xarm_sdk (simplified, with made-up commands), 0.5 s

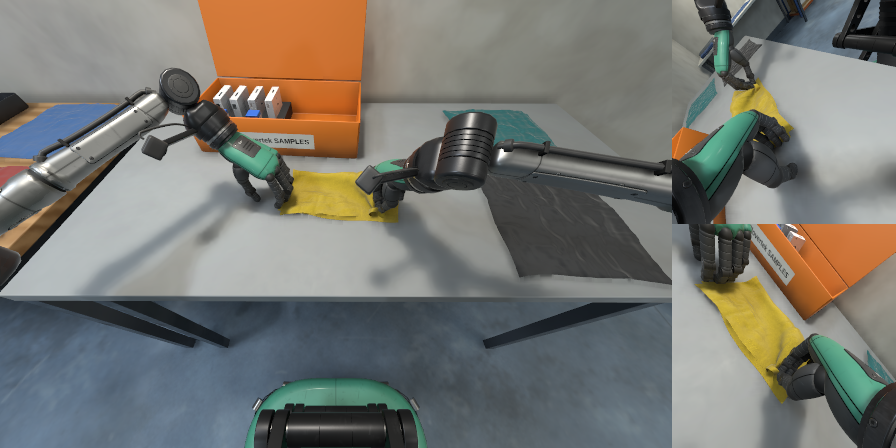R 494 -94 24, -1 -1 -100, 95 31 -1, 0, tips 15 46 121, 17 58 125, 4 55 124, -12 51 122, -28 53 109. L 527 148 15, 0 1 -100, 24 97 2, 35, tips 15 -22 124, 21 -72 125, 4 -72 125, -13 -73 122, -28 -74 109. Base. Head 0 38. Camera 197 0 369, 60 0 -80, 0 -100 0
right.set_servo_cartesian([494.2, -93.8, 24.4, -179.1, 0.2, 107.9])
right.set_gripper_position(0)
right.move_thumb(15.2, 46.4, 121.0)
right.move_index(17.4, 57.8, 125.0)
right.move_middle(4.0, 54.9, 124.1)
right.move_ring(-12.4, 51.3, 121.8)
right.move_little(-27.7, 53.3, 109.4)
left.set_servo_cartesian([527.1, 147.6, 15.1, 179.1, 0.0, 166.1])
left.set_gripper_position(313)
left.move_thumb(14.5, -22.0, 124.2)
left.move_index(21.3, -72.4, 125.1)
left.move_middle(3.6, -72.2, 125.1)
left.move_ring(-12.8, -72.9, 121.8)
left.move_little(-27.6, -74.5, 109.4)
base.move(0.0, 0.0, 0.0)
head.move(0.0, 38.1)

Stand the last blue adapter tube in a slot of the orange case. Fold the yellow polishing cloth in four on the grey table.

right.set_servo_cartesian([490.0, -105.6, 21.9, -179.2, 0.2, 102.6])
right.move_thumb(19.8, 69.6, 107.8)
right.move_index(19.4, 39.3, 117.0)
right.move_middle(4.4, 48.0, 121.1)
right.move_ring(-12.5, 51.2, 121.9)
right.move_little(-27.6, 53.3, 109.4)
left.set_servo_cartesian([527.0, 147.8, 12.5, 178.8, -0.1, 166.1])
left.set_gripper_position(327)
left.move_thumb(14.7, -22.6, 124.2)
left.move_index(20.9, -74.3, 125.8)
left.move_middle(3.6, -72.3, 125.1)
left.move_ring(-12.8, -72.1, 121.7)
left.move_little(-27.6, -74.0, 109.4)
base.move(-0.1, 0.0, 0.0)
head.move(0.1, 38.1)
